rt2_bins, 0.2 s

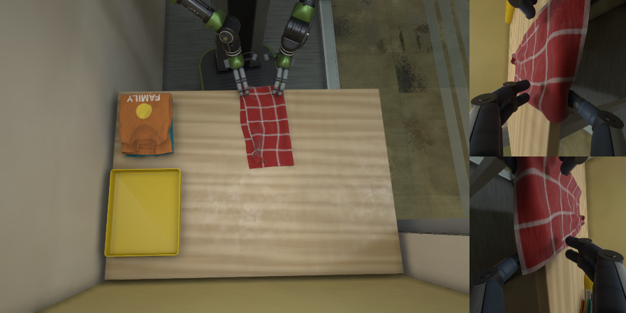R 317 -57 2, 86 12 -49, 50 -8 86, 53, tips 0 -35 145, 12 36 147, -12 35 146. L 336 70 3, 80 -36 -49, -50 7 -87, 53, tips 0 35 145, 12 -36 146, -12 -36 146. Base. Camera 820 -185 1093, -22 5 -97, 16 99 1

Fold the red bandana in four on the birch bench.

0 127 128 131 128 128 128 168 128 133 127 128 125 128 128 125 128 127 128 131 128 128 128 161 128 125 128 128 129 128 128 129 128 128 128 128
